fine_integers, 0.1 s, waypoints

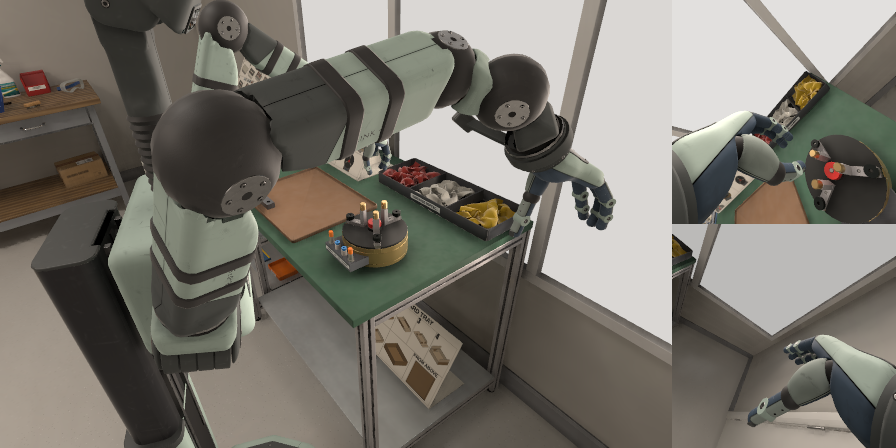R 525 -250 458, 0 0 -100, 100 0 0, 81, tips 13 -10 103, 18 89 104, 3 89 105, -11 90 102. L 478 325 284, 1 1 -100, -92 -40 -1, 30, tips 13 -18 104, 20 -61 105, 6 -60 105, -9 -34 55. Base. Camera 181 -625 762, 16 83 -54, 97 -23 -7
52454,-24994,45801,-22206,-22207,28,8060,1254,-1027,10332,1775,8898,10428,331,8947,10526,-1055,8989,10218,47825,32542,28376,-26234,17118,-45,3016,1282,-1794,10411,1971,-6103,10529,560,-6036,10529,-865,-3379,5535,0,0,0

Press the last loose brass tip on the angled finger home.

52513,-24987,45776,-22212,-22213,19,8060,1252,-1025,10333,1776,8897,10428,330,8946,10527,-1056,8988,10219,47825,32542,27976,-26338,17062,-62,3108,1288,-1751,10416,1968,-6108,10527,557,-5992,10525,-865,-3378,5545,30,-27,5
